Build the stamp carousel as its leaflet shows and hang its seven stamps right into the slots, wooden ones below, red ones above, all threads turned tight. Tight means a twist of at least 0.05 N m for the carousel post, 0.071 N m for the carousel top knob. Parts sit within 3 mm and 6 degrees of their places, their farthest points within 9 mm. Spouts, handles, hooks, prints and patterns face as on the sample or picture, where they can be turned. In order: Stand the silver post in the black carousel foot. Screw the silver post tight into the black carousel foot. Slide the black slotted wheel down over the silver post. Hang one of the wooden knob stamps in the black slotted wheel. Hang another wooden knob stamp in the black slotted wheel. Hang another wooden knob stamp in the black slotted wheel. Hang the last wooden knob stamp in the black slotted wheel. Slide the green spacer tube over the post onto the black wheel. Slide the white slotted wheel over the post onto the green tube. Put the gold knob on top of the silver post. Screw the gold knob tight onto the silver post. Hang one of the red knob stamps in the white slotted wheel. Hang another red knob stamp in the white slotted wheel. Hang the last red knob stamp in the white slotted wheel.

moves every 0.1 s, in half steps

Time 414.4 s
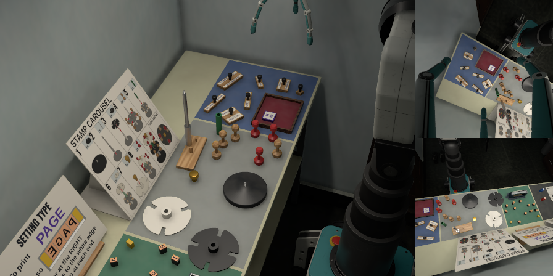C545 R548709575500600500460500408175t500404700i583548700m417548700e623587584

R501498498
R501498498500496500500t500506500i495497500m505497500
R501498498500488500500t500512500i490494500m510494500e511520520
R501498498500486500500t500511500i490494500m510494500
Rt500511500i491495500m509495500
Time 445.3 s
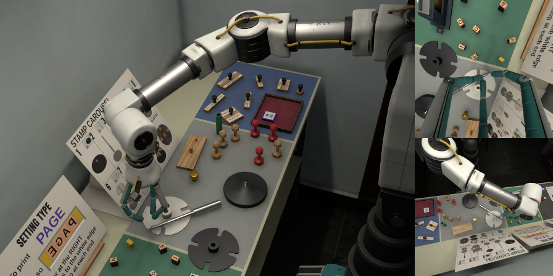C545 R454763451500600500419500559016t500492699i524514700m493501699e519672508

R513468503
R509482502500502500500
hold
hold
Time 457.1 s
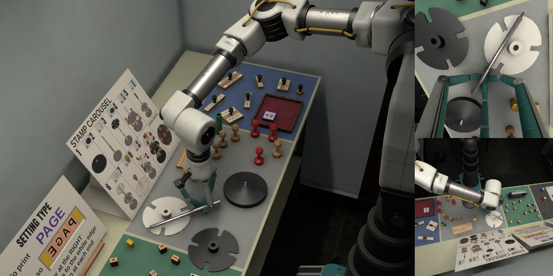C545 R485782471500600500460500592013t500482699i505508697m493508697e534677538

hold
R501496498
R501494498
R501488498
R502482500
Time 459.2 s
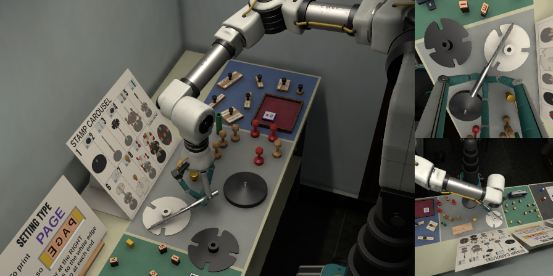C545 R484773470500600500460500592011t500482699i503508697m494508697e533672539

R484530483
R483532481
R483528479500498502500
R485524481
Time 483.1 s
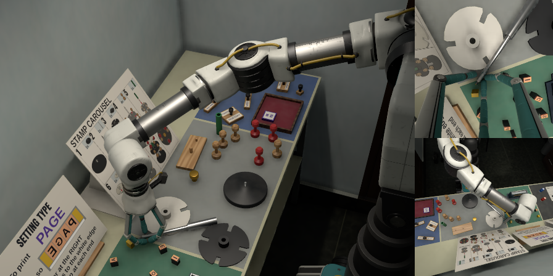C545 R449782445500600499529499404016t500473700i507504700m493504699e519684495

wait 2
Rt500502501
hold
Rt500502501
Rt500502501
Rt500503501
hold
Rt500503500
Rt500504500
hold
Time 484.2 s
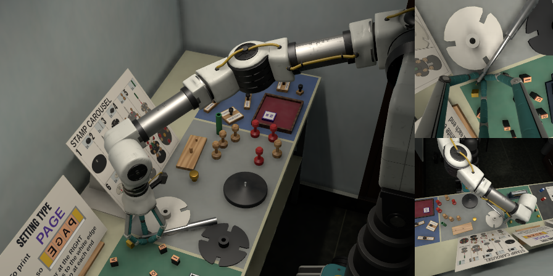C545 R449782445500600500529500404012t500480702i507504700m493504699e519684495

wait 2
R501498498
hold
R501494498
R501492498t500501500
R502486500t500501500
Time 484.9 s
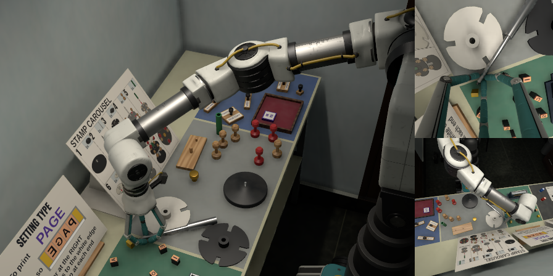C545 R449782445500600500529500404011t500481702i507504700m493504699e519684495

R502480500500502500500
R502472500500504500500t500501500
R502468500
R502462500502506500500
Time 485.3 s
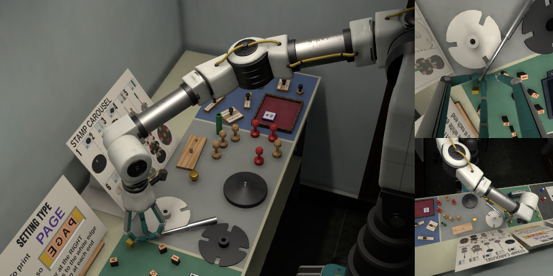C545 R449779445500600499528499404010t500482702i507504700m493504699e518682497

R504458499
R504452499500506500500e494470512
R504448499
R506446501
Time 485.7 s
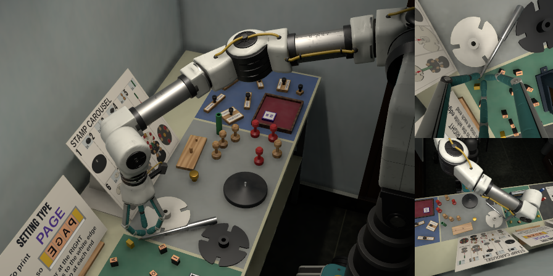C545 R449773446500600500526500403010t500482702i507504700m493504699e518678499

R508444500
R513444501
R515442503
R521444503
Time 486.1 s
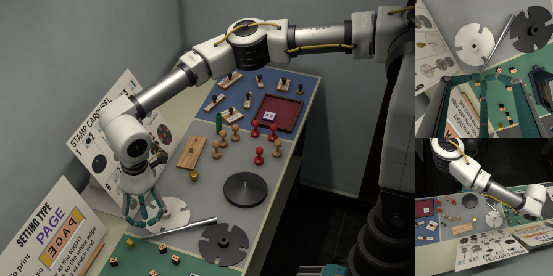C545 R450763446500600500525500403010t500482702i507504700m493504699e517673503

R526444504
R532446507
R537448508
R541450509
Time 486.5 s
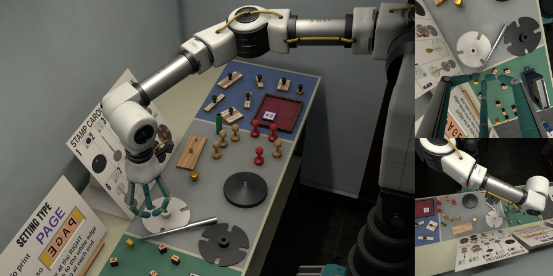C545 R455755447500600499525499403010t500482702i507504700m493504699e518668509

R545454510
R547456510
R548458511
R549460509
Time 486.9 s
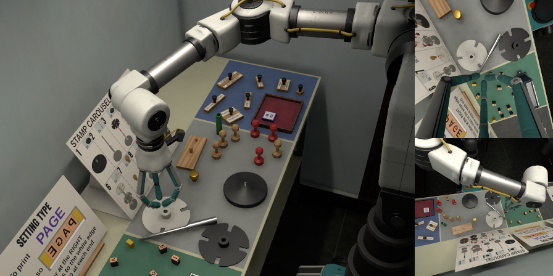C545 R461749449500600499525500403010t500482702i507504700m493504699e520663516

R550462511
R549468509
R547472510
R541478509
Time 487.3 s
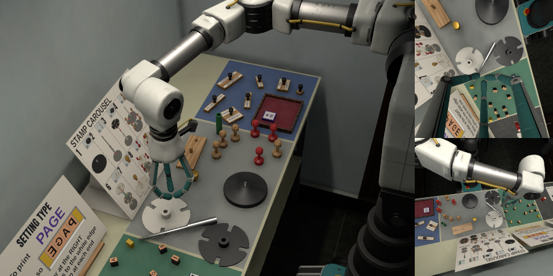C545 R469743451500600499525500403010t500482702i507504700m493504699e523660522

R534482506
R526486504
R517490502
R510494500
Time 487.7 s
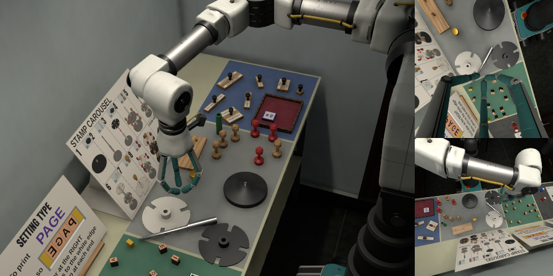C545 R474741453500600499525499403010t500482702i507504700m493504699e524659526

hold
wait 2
Rt500498499
hold
Rt500498499
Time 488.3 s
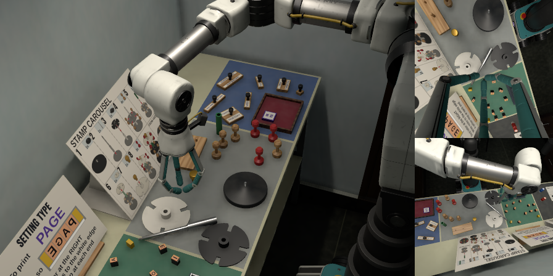C545 R474741453500600499525499403011t500480701i507504700m493504699e524659526

Rt500498499
Rt500498499
Rt500498499
Rt500497499
Rt500496500
Rt500495500
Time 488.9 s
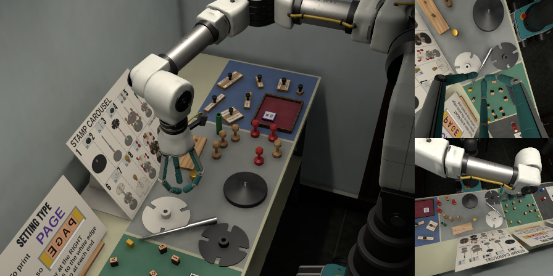C545 R474741453500600499525499403015t500475699i507504700m493504699e524659526

Rt500495500
Rt500497500
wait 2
R495506495502500500500
R488516493
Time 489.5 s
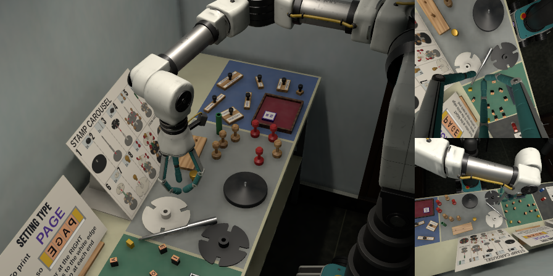C545 R474741453500600500525499403017t500471699i507504700m493504699e524659526

R474536487504500501500
R461554484504500501500
R444576480507500503500
R431592475509500502500
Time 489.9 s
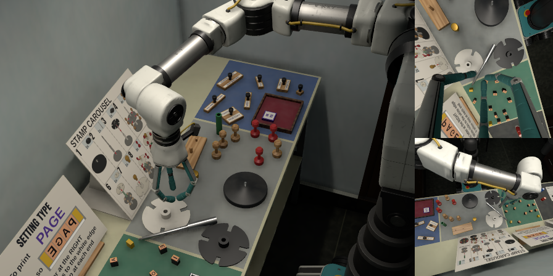C545 R470747451500600501525501403017t500471699i507504700m493504699e522663520

R426604474509500504500
R424604473509500504500
R431600475507500504500
R440592479507500503500
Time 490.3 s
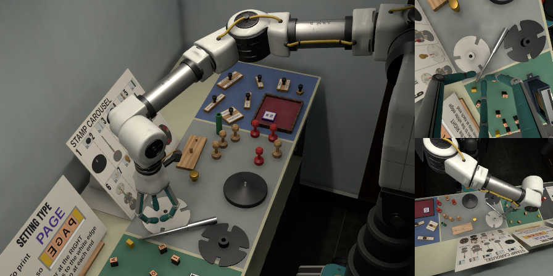C545 R457765447500600506525506403017t500471699i507504700m493504699e518672505

R453576484
R467560489503500503500
R480540492
R488526494
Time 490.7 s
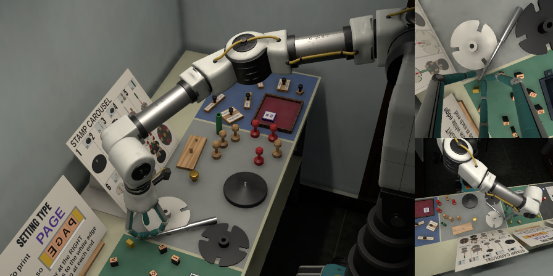C545 R450776445499600508525508403017t500471699i507504700m493504699e517678495

hold
hold
hold
hold
hold
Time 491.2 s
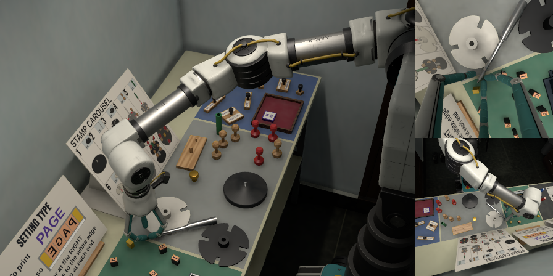C545 R449777445498600508525508403017t500471699i507504700m493504699e517679494

R501500498
R501502496500498500500
R501508494
R501514494502496500500
R501518496
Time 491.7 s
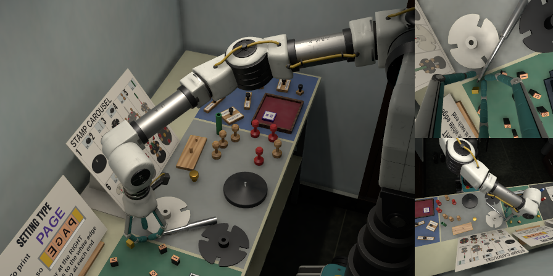C545 R449779445498600508526508404017t500471699i507504700m493504699e517680493

R501520496
R502516500
R502512501
R500508502
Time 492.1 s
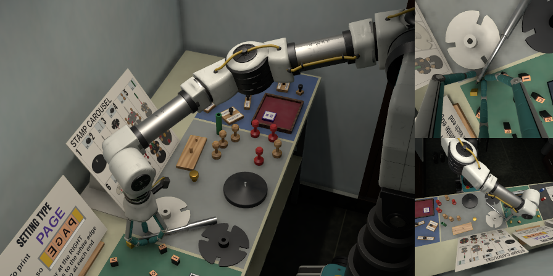C545 R449781444498600509527509404017t500471699i507504700m493504699e518682491

hold
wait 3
Rt500502501
hold
Rt500502501
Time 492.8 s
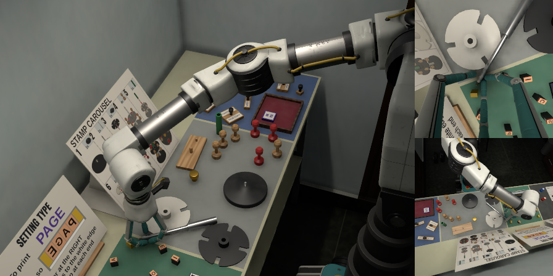C545 R449782445498600509527509404017t500472700i507504700m493504699e518682491

Rt500502501
Rt500502501
Rt500503501
Rt500504500
Rt500505500
Rt500505499
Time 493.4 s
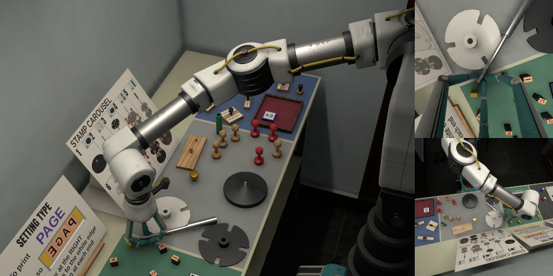C545 R449782445498600509527509404012t500479701i507504700m493504699e518682491

Rt500505499
Rt500505499
Rt500504500
Rm499500500
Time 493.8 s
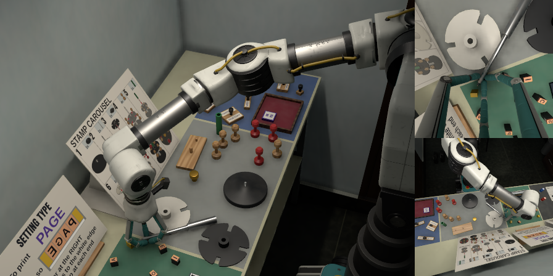C545 R449782445498600509527509404010t500483701i507505700m493505699e518682491

Rt500503501i500499500m499499501
Rt500504500m498498501
Rt500506499i500498500m498497501
R502496500t500508498m499496500
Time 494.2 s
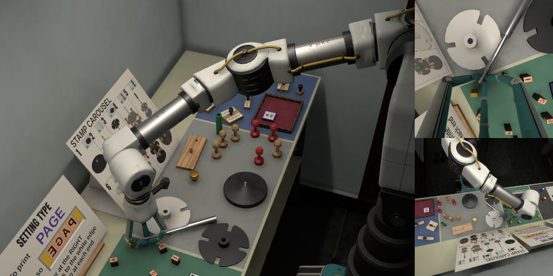C545 R449782445498600509527509404010t500484702i508505700m492505700e518682491

R502494500499500502500t500508497i500497499m500495498
R502490501
R501484504497502505500
R502480508494504510500i500499500m501498500
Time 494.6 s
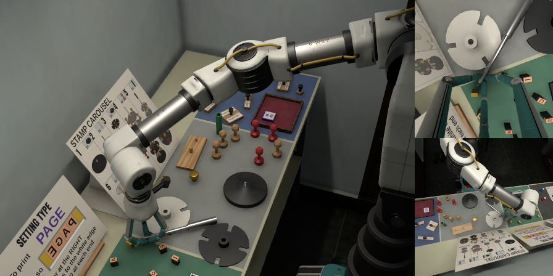C545 R449782445497600508526509404009t500486701i508505699m492505699e518681493

R501476514493508512500t500508498i500498500m502497500
R501474522491512514500i500497500m502496500
R502474528489516515500t500508498i499494500m502494499
R501474533489520513500i499493499m502492498
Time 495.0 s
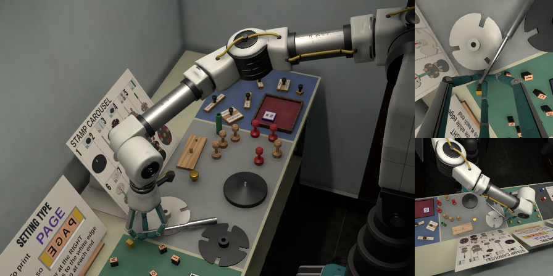C545 R449779447491600504522506403009t500486701i508506700m492506700e519679503

R500476537490522511500i498492499
R500480537492524508500
R501484539496524507500
R499488539495526505500
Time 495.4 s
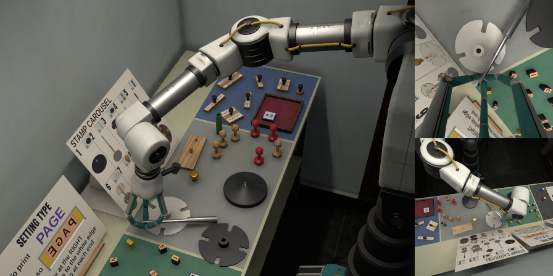C545 R448775454485599500508502400009t500486701i507505700m492505700e521677512

R499492541497526503500
R501494539499526502500
R502496536498524500500
R503498532500522500500
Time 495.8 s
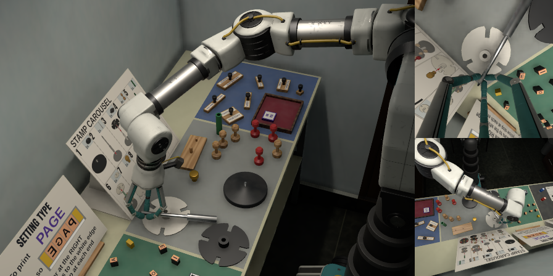C545 R448774460484599501494500400009t500486701i507505700m492505700e522676517

R502500528500520498500
R502500524500516498500
R500502518500512498500
R501502512501510498500
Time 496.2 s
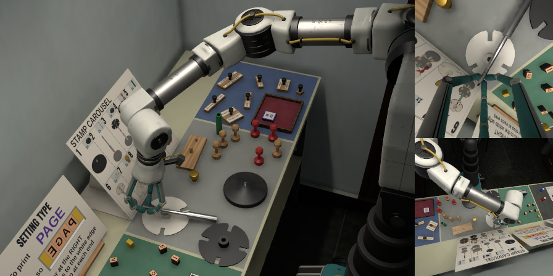C545 R448775464485599502485500401009t500486701i507505700m492505700e523676519

R500502508
hold
hold
hold
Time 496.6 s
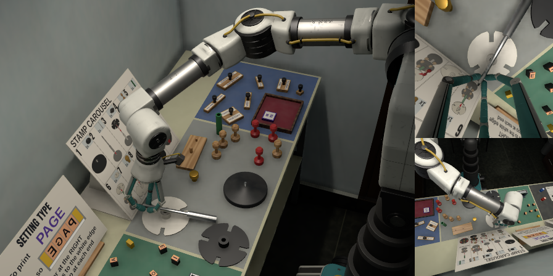C545 R448775466486599503482500402009t500486701i507505700m492505700e523677519

R501498498
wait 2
Rt500497499i503502499m500499499
Rm500498498
Rt500497499
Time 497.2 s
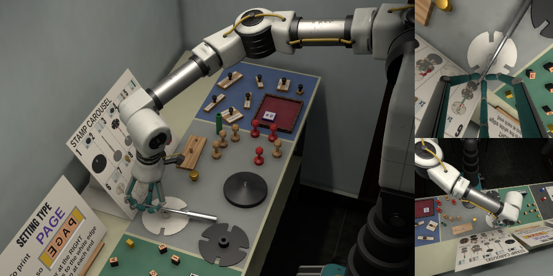C545 R448775466486599503482500402013t500482701i510506699m492504699e523677519

Rt500497499i504502500m500498499
Rt500497499i505503501m500498501
Rt500494500i506503501m500500501
Rt500493501i506503501m500501501
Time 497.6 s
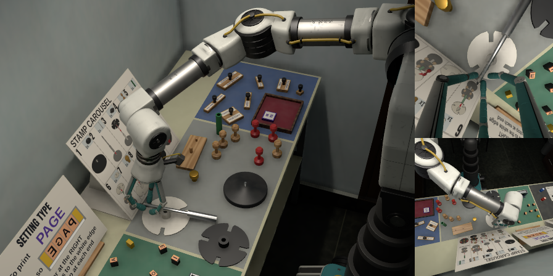C545 R448775466486599503482500402021t500476700i516509700m492503699e523677519

Rt500495501
Rt500499500i504502500m500501500
Rt500502499i503502499
Ri502501499
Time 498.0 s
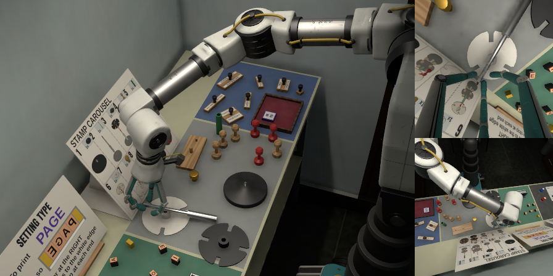C545 R448775466486599503482500402025t500475700i520512700m492504699e523677519

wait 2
R501500498
R500502498
R500508498
R500512498
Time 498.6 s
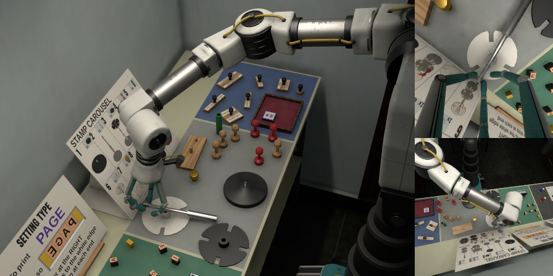C545 R448776466486599503482500402026t500475700i521512700m492504699e523677519

R500514500
R500514502
R503512503
R503510503
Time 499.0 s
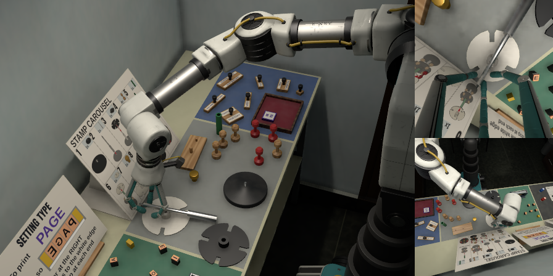C545 R448779466486599503482500402026t500475700i521512700m492504699e523678518

R503508503
R502504501
hold
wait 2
R506498499
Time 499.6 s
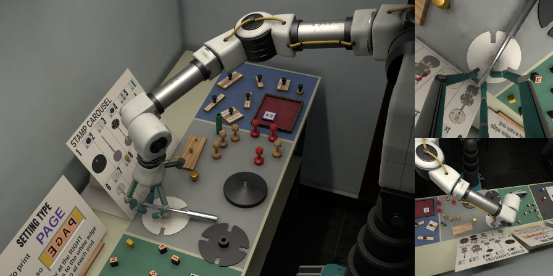C545 R448780467486599503482500402026t500475700i521512700m492504699e524679519

R510500500
R513500501
R513500501
R510498500
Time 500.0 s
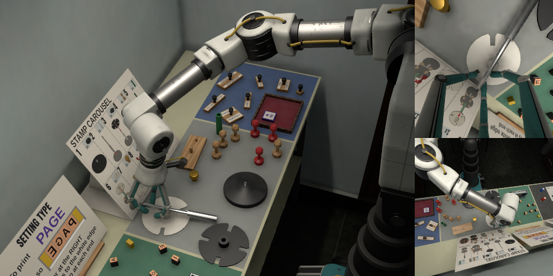C545 R449780467486599503482500402026t500475700i521512700m492504699e524679520

hold
hold
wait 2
Rt500502501
hold
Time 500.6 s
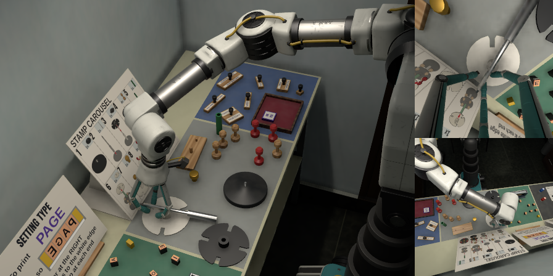C545 R450780467486599503482500402025t500476700i521512700m492504699e524679521

Rt500502501
Rt500503501
Rt500504500
Rt500505500
Rt500505499
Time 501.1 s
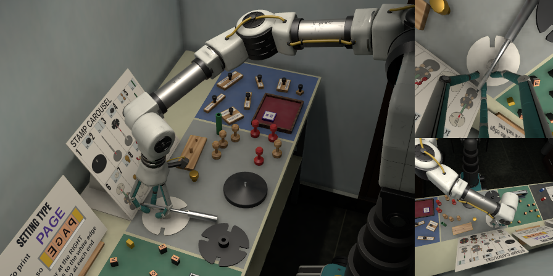C545 R450780467486599503482500402021t500481701i521512700m492504699e524679521

Rt500505500
Rt500505499
Rt500505499
Rt500506499
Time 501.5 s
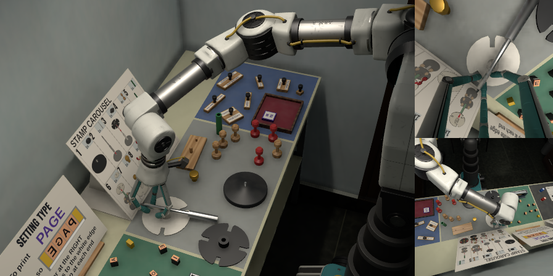C545 R450780467486599503482500402017t500488700i521512700m492504699e524679521

hold
Rt500503500
Rt500502500
hold
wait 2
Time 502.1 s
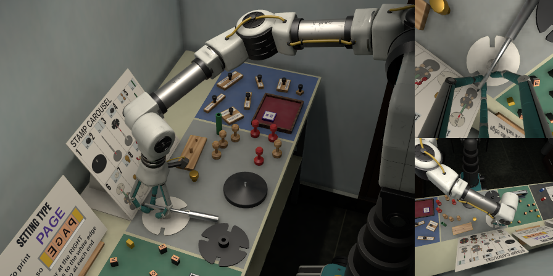C545 R450780467486599503482500402013t500494700i521512700m492504699e524679521

hold
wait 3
R501494498500498498500
R501492498
R501488498497498497500
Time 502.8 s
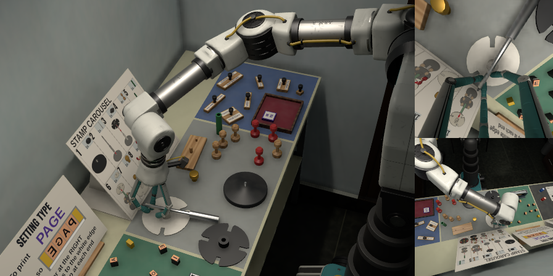C545 R450780467486599503482500402013t500494700i521512700m492504699e524679521

R502486500
R504484499499498496500
R504482499499498494500
R505480497t500500499m501499500
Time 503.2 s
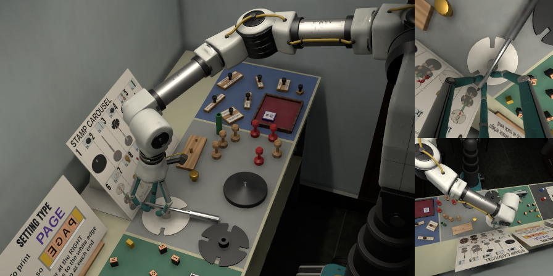C545 R450778468488599502483500401013t500494700i521512700m492505699e524678521

R505476497499500494500
R506476499499500494500m501499501
R506478499500500492500t500501500
R504482499t500502500
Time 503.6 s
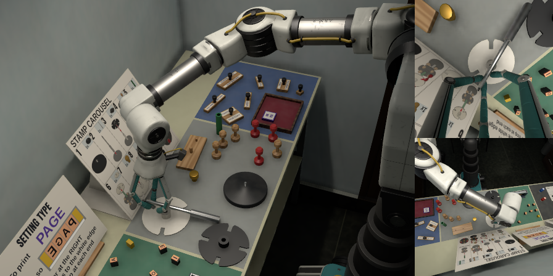C545 R451774468492600501484500401013t500493699i521512700m493504700e524677521

Rm500499499
R501492498500500498500t500503501m498500499
R501494498m497501499
Rt500501500
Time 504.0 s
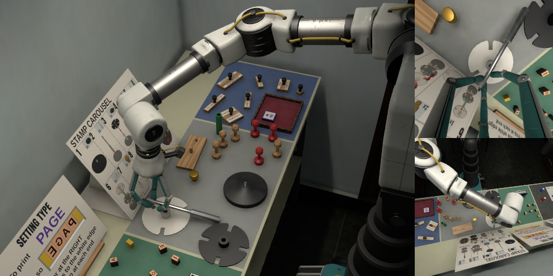C545 R452773467493600501484500401013t500495701i521512700m491505700e524676520

Rt500500499m499499499
Rt500497499m501498499
Rm503497500
Rt500498499
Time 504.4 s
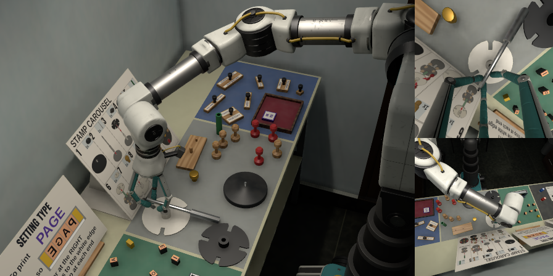C545 R452773467494600501484500401015t500492700i521512700m491504699e524676521

Rt500501499m503498501
Rt500503499i505503500m503499500
Rt500504500m502500500
Rt500503501i505503500m501501499
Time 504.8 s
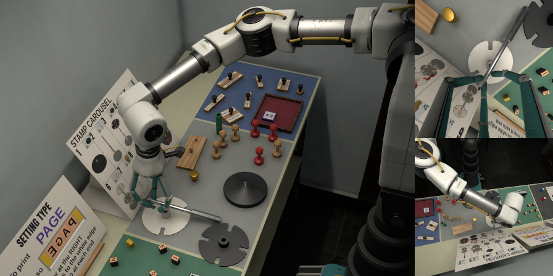C545 R452773467493600501484500401016t500493699i525514700m494504700e524676521

Ri505503500m499501499
Ri505503500m497501499
Ri505503500m496499500
Rt500501499i505503500m497497500
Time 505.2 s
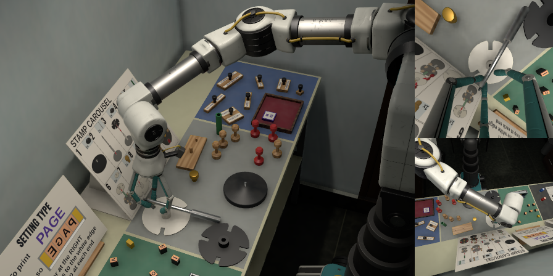C545 R452773467493600501484500401022t500494700i531518700m491506699e524676521

Rt500499499i504502500m499496500
Rt500497499m501496500
Rt500498499m503497500
Rm505499500
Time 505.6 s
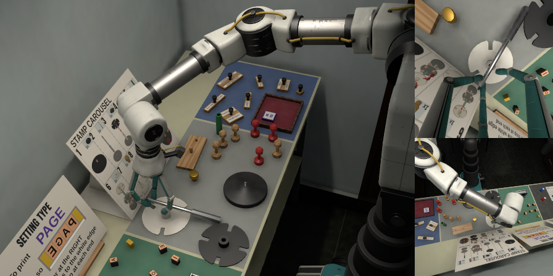C545 R452773467493600501484500401026t500491699i534520700m491502700e524676521

Rt500503500m506502500
Rt500503501m505504499
Rm502504499
Rm498502499
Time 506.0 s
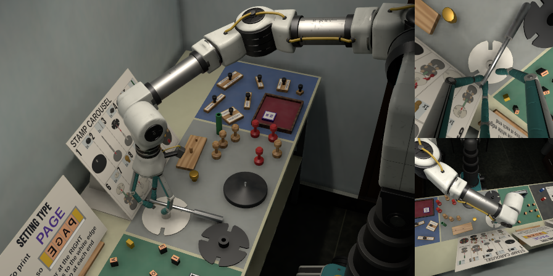C545 R452773467493600501484500401023t500493700i534520700m496507699e524676521

Rt500501500m495498500
R501496498t500501499m494497500
R503494497m495496500
R504490499500498498500m497497500
